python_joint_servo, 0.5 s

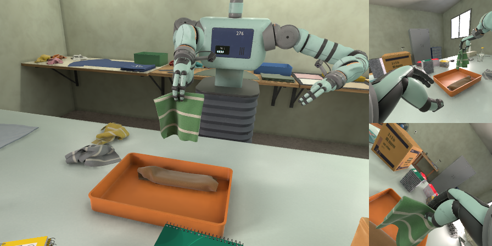R joints 56 -4 1 83 20 -101 45, 643 -87 287, 21 -1 -98, 98 0 21, 0, tips 11 37 102, 18 49 105, 3 51 106. L joints 5 74 -8 116 111 -35 24, 444 273 260, 8 -70 -71, -97 12 -22, 40, tips 12 -13 104, 17 -65 105, 4 -65 105. Torso joints 290. Base. Camera 1283 80 470, -90 -22 -37, -25 97 3
right.servo_j([0.971, -0.067, 0.024, 1.450, 0.348, -1.756, 0.783])
right.gripper.move(0.000)
right.move_thumb(0.011, 0.037, 0.102)
right.move_index(0.018, 0.049, 0.105)
right.move_middle(0.003, 0.051, 0.106)
left.servo_j([0.092, 1.295, -0.134, 2.025, 1.936, -0.614, 0.422])
left.gripper.move(0.040)
left.move_thumb(0.012, -0.013, 0.104)
left.move_index(0.017, -0.065, 0.105)
left.move_middle(0.004, -0.065, 0.105)
torso.move(0.290)
base.move(0.000, 0.000, 0.000)

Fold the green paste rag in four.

right.servo_j([0.938, -0.058, -0.030, 1.477, 0.391, -1.788, 0.829])
right.move_thumb(0.017, 0.064, 0.086)
right.move_index(0.016, 0.025, 0.093)
right.move_middle(0.004, 0.037, 0.099)
left.servo_j([0.101, 1.292, -0.150, 2.025, 1.914, -0.608, 0.429])
left.move_index(0.017, -0.066, 0.105)
left.move_middle(0.004, -0.066, 0.105)
